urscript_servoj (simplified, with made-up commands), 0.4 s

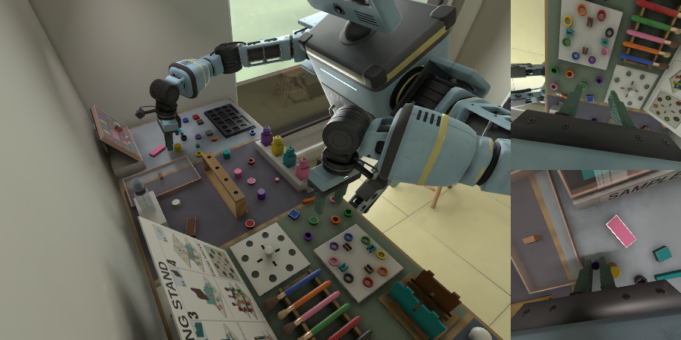R joints 112 31 -83 62 78 -79 29, 688 -262 56, 18 1 -98, 5 -100 -1, 14. L joints 151 66 -112 126 -77 88 -27, 410 303 172, 0 0 -100, 100 10 0, 48. Torso joints 345. Base. Camera 728 602 666, -30 -67 -68, -90 43 -3
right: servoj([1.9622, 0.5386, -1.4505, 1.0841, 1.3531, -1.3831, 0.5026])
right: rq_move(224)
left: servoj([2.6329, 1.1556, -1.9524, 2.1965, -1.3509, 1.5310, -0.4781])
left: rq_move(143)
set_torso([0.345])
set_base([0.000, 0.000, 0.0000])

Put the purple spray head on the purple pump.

right: servoj([2.0099, 0.6996, -1.4694, 1.5965, 1.3415, -1.5238, 1.1073])
right: rq_move(236)
